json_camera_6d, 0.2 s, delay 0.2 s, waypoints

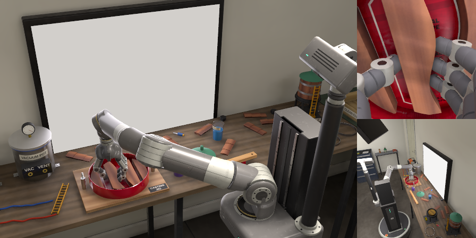R -296 248 1874, 4 85 52, 99 -12 12, 38, tips 0 -32 175, 30 30 178, 0 30 178, -30 30 178. Base. Camera 1226, 1 -86 -51
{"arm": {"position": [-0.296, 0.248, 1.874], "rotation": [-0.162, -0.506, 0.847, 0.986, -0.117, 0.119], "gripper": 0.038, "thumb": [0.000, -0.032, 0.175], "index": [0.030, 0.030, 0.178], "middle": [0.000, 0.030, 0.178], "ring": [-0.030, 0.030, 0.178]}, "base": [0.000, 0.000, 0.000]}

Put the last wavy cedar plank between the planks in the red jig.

{"arm": {"position": [-0.296, 0.250, 1.874], "rotation": [-0.162, -0.508, 0.846, 0.986, -0.114, 0.120], "gripper": 0.023, "thumb": [0.000, -0.026, 0.174], "index": [0.030, 0.026, 0.177], "middle": [0.000, 0.026, 0.177], "ring": [-0.030, 0.026, 0.177]}, "base": [0.000, 0.000, 0.002]}
